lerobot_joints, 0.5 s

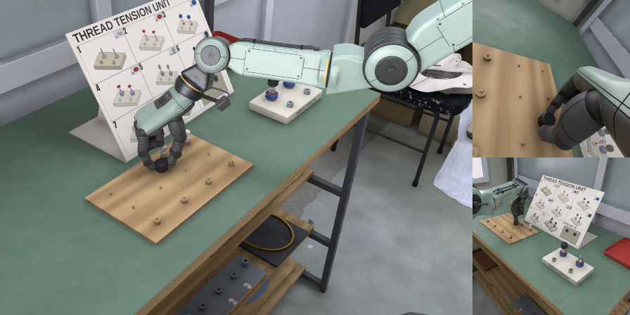R joints -27 39 51 21 -59 -38, 681 402 31, 0 0 -100, 52 86 0, 12, tips 20 33 148, 21 76 150, 8 53 78, -13 50 70. Torso joints 761. Camera 4 1029 721, 48 -64 -59, -77 -63 6
{"j1.pos": -27.4, "j2.pos": 38.6, "j3.pos": 51.0, "j4.pos": 21.5, "j5.pos": -58.8, "j6.pos": -37.6, "grip.pos": 10, "thumb_x.pos": 19.6, "thumb_y.pos": 33.3, "thumb_z.pos": 148.2, "index_x.pos": 21.2, "index_y.pos": 75.9, "index_z.pos": 149.9, "middle_x.pos": 8.1, "middle_y.pos": 53.1, "middle_z.pos": 78.4, "ring_x.pos": -13.4, "ring_y.pos": 49.9, "ring_z.pos": 70.1, "t1.pos": 760.6}

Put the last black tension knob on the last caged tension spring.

{"j1.pos": -27.3, "j2.pos": 38.0, "j3.pos": 55.3, "j4.pos": 20.8, "j5.pos": -62.3, "j6.pos": -36.2, "grip.pos": 0, "thumb_x.pos": 20.6, "thumb_y.pos": 40.1, "thumb_z.pos": 146.7, "index_x.pos": 22.0, "index_y.pos": 69.2, "index_z.pos": 148.1, "middle_x.pos": 8.1, "middle_y.pos": 54.0, "middle_z.pos": 76.1, "ring_x.pos": -13.4, "ring_y.pos": 50.8, "ring_z.pos": 67.7, "t1.pos": 760.7}
